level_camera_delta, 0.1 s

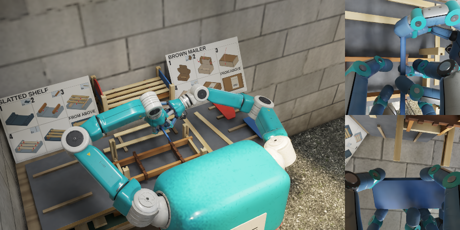R -82 1063 1184, -84 32 -43, 17 -59 -79, 63, tips 0 -38 123, 38 0 123, 0 38 123, -38 0 123. L -72 1056 1151, 9 88 46, 23 -47 85, 40, tips 0 27 123, 26 0 123, 0 -27 123, -28 0 123. Base. Camera 1293, -1 66 75, 100 2 0

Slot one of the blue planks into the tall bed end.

R500500500500500500485t500511498i484498496m500484496r516498496 L500500500500500500492t500496500i495500500m500504500r504500500 B500500500
